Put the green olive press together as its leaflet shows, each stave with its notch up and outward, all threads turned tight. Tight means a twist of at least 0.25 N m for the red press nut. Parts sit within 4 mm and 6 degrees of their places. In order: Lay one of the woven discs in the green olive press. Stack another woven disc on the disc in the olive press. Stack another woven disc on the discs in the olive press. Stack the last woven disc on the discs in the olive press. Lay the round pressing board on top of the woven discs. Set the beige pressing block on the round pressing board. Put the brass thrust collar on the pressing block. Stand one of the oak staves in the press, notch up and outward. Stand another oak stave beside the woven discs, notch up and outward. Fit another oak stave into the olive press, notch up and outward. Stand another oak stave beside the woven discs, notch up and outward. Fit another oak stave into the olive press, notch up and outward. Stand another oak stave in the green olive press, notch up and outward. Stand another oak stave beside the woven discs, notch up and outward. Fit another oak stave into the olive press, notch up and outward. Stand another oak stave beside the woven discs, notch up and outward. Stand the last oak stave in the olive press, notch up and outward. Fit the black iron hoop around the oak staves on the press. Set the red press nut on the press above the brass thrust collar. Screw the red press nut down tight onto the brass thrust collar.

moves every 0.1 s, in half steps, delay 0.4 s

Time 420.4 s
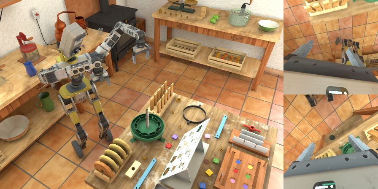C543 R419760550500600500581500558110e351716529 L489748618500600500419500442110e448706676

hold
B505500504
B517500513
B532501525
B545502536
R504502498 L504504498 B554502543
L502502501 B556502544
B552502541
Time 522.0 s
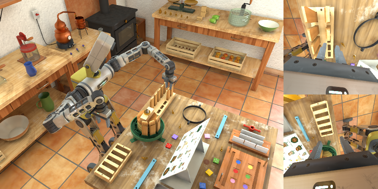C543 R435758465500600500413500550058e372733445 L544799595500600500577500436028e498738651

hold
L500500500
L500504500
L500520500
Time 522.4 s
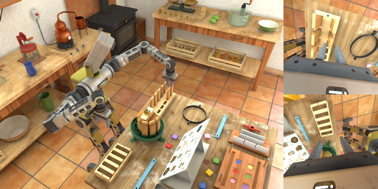C543 R435758465500600500413500550058e372732445 L545800601500600499587500451028e496739654

L500536500
L500542500
L500538500
L500522500
hold
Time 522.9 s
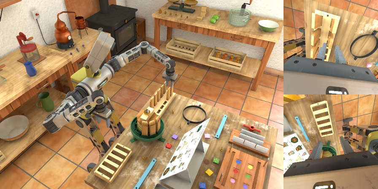C543 R435758465500600500413500550058e372732445 L545802601500600499587500450028e496740654

hold
L498500499500500500472
hold
L500500500
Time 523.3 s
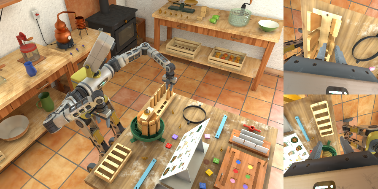C543 R435758465500600500413500550058e372732445 L545809601500600500587500450028e497742653

hold
hold
hold
L500468500
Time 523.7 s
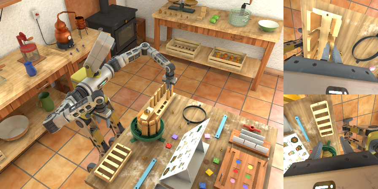C543 R435758465500600500413500550058e372732445 L545809601500600500587500450010e497742653

L500438497500502500500
L498432483500514500500e502476491
L494446465500530500500e509472479
L491464440501550498500
L486474419501570498500
L481478397500588500500
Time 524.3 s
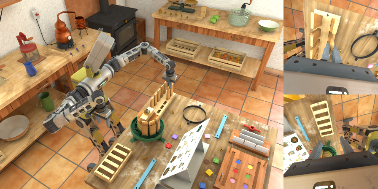C543 R435758465500600500413500550058e372732445 L545801600500600499586500449010e497740654

L480476384500600500500e531478420
L480476379500604500500e529480409
L479474376500606500500e523482404
L478474377500606500500e518488401
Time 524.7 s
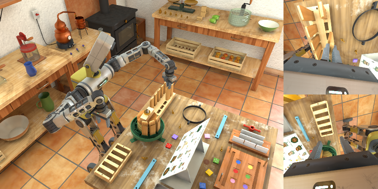C543 R435758465500600500413500550058e372732445 L543793586500600500557500418010e500735647

L480474379500606500500e513492394
L480478379500606500500e506498394
L478482377498606499500e498502390
L479488383498600499500e491508390
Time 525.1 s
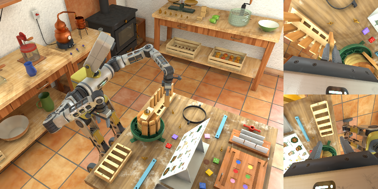C543 R435758465500600500413500550058e372732445 L538788560500600500484500401010e505731628

L478494390500592500500e481510393
L471498413500574500500e480508417
L461500435498554499500e485504448
L455502463498530499500e491498478
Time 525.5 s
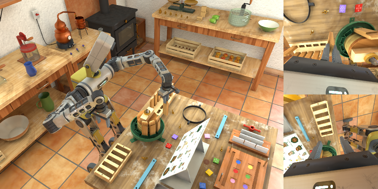C543 R435758465500600500413500550058e372732445 L533784534500600500419500441010e506731604

L455504480500514500500
L470502493
hold
hold
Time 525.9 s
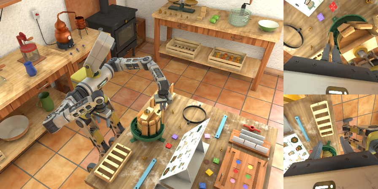C543 R435758465500600500413500550058e372732445 L525783517500600500401500486010e502732586

hold
L500510500
L499518502
L499526502
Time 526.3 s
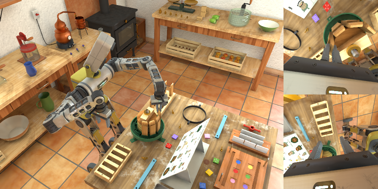C543 R435758465500600500413500550058e372733445 L520784516500600500401500489010e502732586

L502528501
L500530500
L500526500
L500516500
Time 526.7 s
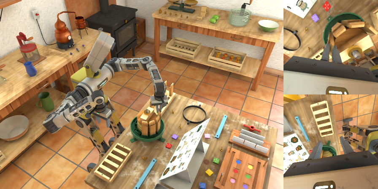C543 R435758465500600500413500550058e372733445 L520786516500600500401500489010e502733586

hold
L500502500
hold
L500502500500500500510
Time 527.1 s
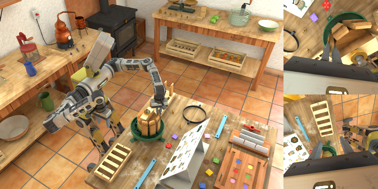C543 R435758465500600500413500550058e372733445 L520792516500600500401500489010e503736586

L503502500500500500507
hold
hold
L500498500
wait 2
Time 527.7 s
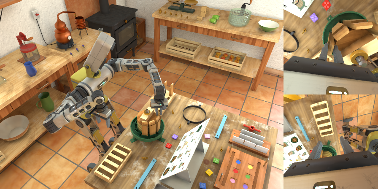C543 R435758465500600500413500550058e372733445 L520793516500600501401500489017e503736586

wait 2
L502470501
L502444504500502500511
L506448525500506500500e500470523
L515476552500508500500
L527500583500514500500
L535516605500518500500
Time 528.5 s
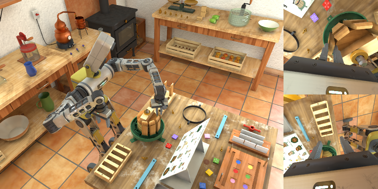C543 R435758465500600500413500550058e372733445 L521790516500600500401500489017e503735586

L538522618500520500500e516510608
L538522622500522500500e506510610
L538520622500522500500e499512603
L539522620502522501500
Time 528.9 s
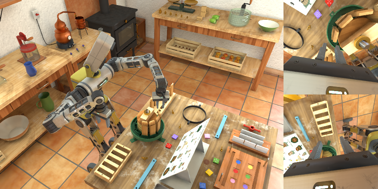C543 R435758465500600500413500550058e372732445 L524784526500600500400500496028e505732596

L539522620502522501500
L538522622502522501500
L538522622500520500500
L539522620500520500500e470520578
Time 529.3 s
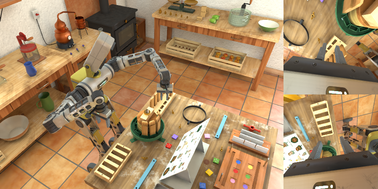C543 R435758465500600500413500550058e372732445 L533788552501600499401501511028e507734620

L539522620500522500500e469512567
L537520619501522498500
L537520616501520498500
L535520610502520501500
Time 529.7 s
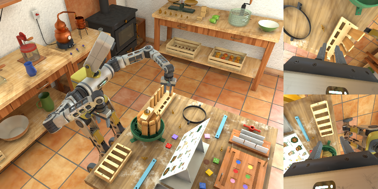C543 R435758465500600500413500550058e372732445 L541793577500600499404500527028e504740640

L527516586502516501500
L519510560501512498500
L510504533501506498500
hold
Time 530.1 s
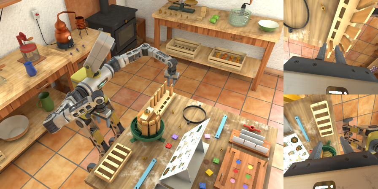C543 R435758465500600500413500550058e372733445 L550797603501600499409501542028e497744653

hold
hold
hold
L501520498
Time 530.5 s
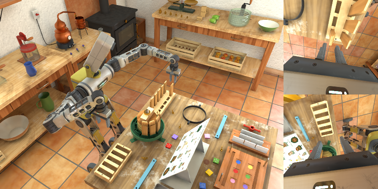C543 R435758465500600500413500550058e372733445 L554800617500600500413500550028e495746657

L501538498
L500544500
L500538500
L500522500
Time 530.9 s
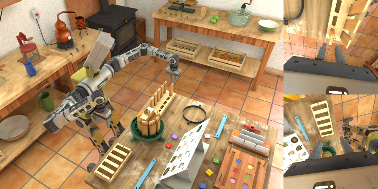C543 R435758465500600500413500550058e372733445 L554800617500600500413500550028e495746657

L500508500
hold
L500500500500500500472
hold
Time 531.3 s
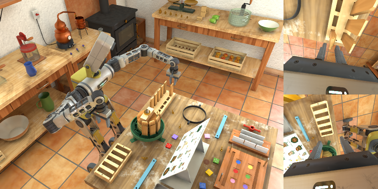C543 R435758465500600500413500550058e372733445 L555808617500600500413500550028e495748657

hold
hold
hold
hold
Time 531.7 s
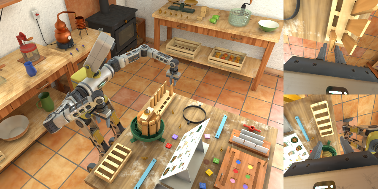C543 R435758465500600500413500550058e372733445 L555809617500600500413500550010e495748657

L500468500
L500436497500502500500e498476499
L495432481500512500500
L486446459500526500500
L476464429500544500500
L470474404500558500500
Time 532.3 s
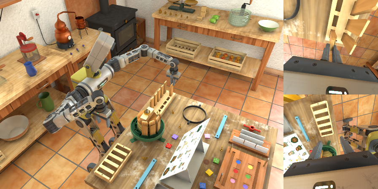C543 R435758465500600500413500550058e372733445 L555807617500600500413500550010e495748657

L464480386500568500500
L461480380500574500500e531480443
L461480377499576502500e531476433
L462478378499576502500e530476425
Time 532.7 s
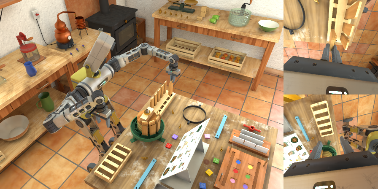C543 R435758465500600500413500550058e372732445 L552795608501600500424501565010e496743655

L462480378500574500500
L462478378500574500500
L460480378500574500500
L461480380498574499500e513486404
